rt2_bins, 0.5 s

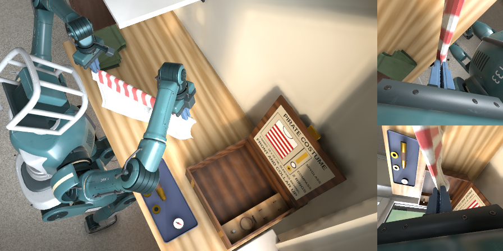R 453 -197 346, 13 -22 -97, 86 51 0, 4. L 256 138 319, 1 0 -100, -86 -51 -1, 3. Base. Camera 180 -614 1284, 25 36 -90, 88 -48 5

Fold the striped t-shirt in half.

0 79 130 133 131 130 96 255 123 151 132 128 129 95 253 128 128 128
